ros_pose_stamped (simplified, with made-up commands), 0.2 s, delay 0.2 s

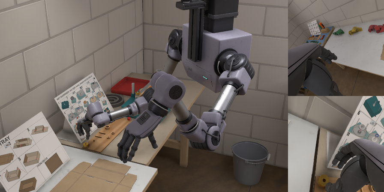R 501 -465 78, 0 0 -100, 24 -97 0, 43, tips 15 18 124, 23 76 125, 5 76 125, -11 40 66, -27 37 59. L 593 425 527, 0 0 -100, -100 0 0, 96, tips 15 12 123, 26 -105 124, 5 -106 125, -16 -106 122, -40 -102 103. Base. Camera 1033 1353 1202, -40 -81 -43, -89 45 -1
right_pose: {position: {x: 0.5007, y: -0.4649, z: 0.0784}, orientation: {x: 0.992, y: 0.123, z: -0.001, w: 0.000}}
right_gripper: {position: 0.0428}
right_thumb: {thumb_x: 0.0151, thumb_y: 0.0181, thumb_z: 0.1238}
right_index: {index_x: 0.0231, index_y: 0.0759, index_z: 0.1251}
right_middle: {middle_x: 0.0050, middle_y: 0.0759, middle_z: 0.1249}
right_ring: {ring_x: -0.0113, ring_y: 0.0399, ring_z: 0.0657}
right_little: {little_x: -0.0270, little_y: 0.0373, little_z: 0.0592}
left_pose: {position: {x: 0.5927, y: 0.4247, z: 0.5273}, orientation: {x: -0.707, y: 0.707, z: 0.000, w: 0.000}}
left_gripper: {position: 0.0960}
left_thumb: {thumb_x: 0.0151, thumb_y: 0.0120, thumb_z: 0.1231}
left_index: {index_x: 0.0259, index_y: -0.1054, index_z: 0.1244}
left_middle: {middle_x: 0.0050, middle_y: -0.1062, middle_z: 0.1253}
left_ring: {ring_x: -0.0161, ring_y: -0.1063, ring_z: 0.1217}
left_little: {little_x: -0.0397, little_y: -0.1020, little_z: 0.1032}
base: {forward: 0.0000, left: 0.0000, turn_left: 0.000}

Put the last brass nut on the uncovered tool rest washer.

right_pose: {position: {x: 0.5020, y: -0.4627, z: 0.0732}, orientation: {x: 0.991, y: 0.134, z: 0.002, w: -0.001}}
right_gripper: {position: 0.0424}
right_thumb: {thumb_x: 0.0153, thumb_y: 0.0185, thumb_z: 0.1238}
right_index: {index_x: 0.0231, index_y: 0.0760, index_z: 0.1250}
right_middle: {middle_x: 0.0050, middle_y: 0.0760, middle_z: 0.1249}
right_ring: {ring_x: -0.0115, ring_y: 0.0402, ring_z: 0.0652}
right_little: {little_x: -0.0269, little_y: 0.0373, little_z: 0.0585}
left_thumb: {thumb_x: 0.0150, thumb_y: 0.0120, thumb_z: 0.1231}
base: {forward: 0.0001, left: 0.0000, turn_left: 0.000}
